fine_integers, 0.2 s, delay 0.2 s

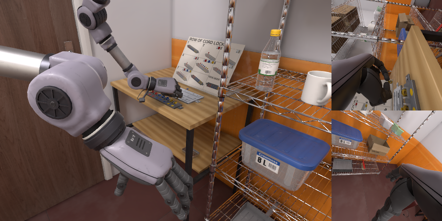R 167 -270 969, 0 0 -100, 100 0 0, 96, tips 15 -12 123, 26 105 124, 5 106 125, -16 106 122, -40 102 103. L 190 420 860, 51 59 -63, -86 40 -32, 0, tips 15 -36 109, 21 -53 110, 5 -44 68, -12 -41 60, -27 -39 55. Base. Camera 219 -541 1273, -8 89 -45, 100 9 -1
16675,-27038,96915,-22215,-22201,3,9600,1503,-1206,12306,2592,10545,12443,500,10635,12532,-1610,10620,12173,-3973,10203,10318,19005,41967,86038,-13520,18133,2279,0,1513,-3635,10855,2136,-5280,10982,500,-4354,6759,-1152,-4112,6027,-2733,-3854,5468,0,0,0

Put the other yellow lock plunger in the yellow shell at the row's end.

16673,-27057,96892,-22219,-22204,6,9600,1499,-1201,12307,2592,10539,12445,500,10631,12533,-1610,10615,12175,-3972,10200,10320,18356,43381,86170,-10435,18849,3390,0,1615,-3979,10670,2137,-4991,10804,500,-4353,6770,-1154,-4110,6036,-2735,-3852,5476,4,1,1
